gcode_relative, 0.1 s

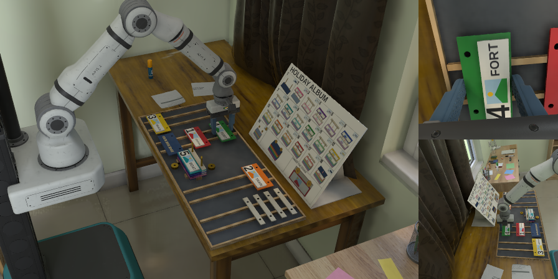R 621 -38 28, 0 0 -100, -100 1 0, 57. Camera -32 -1389 1112, 32 73 -60, 92 -40 1

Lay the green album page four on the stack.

G91 G1 X0.1 Y0.0 Z3.8 A0.0 B0.0 C0.0 S42.2
